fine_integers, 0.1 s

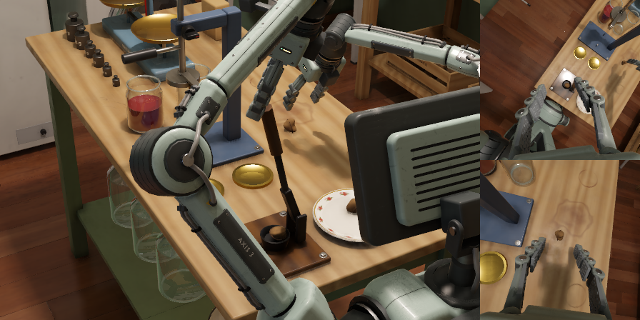R 793 -194 909, 49 0 -87, 0 -100 0, 60. L 435 122 1174, 38 15 -92, 71 -68 18, 60. Camera -535 687 1797, 73 -40 -55, -47 -88 0
79336,-19380,90873,30385,68,7916,6034,43520,12213,117412,27879,12466,6414,6018

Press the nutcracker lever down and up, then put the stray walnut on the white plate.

80318,-19398,88816,30347,60,8156,6032,43487,12209,117418,27881,12469,6407,6021
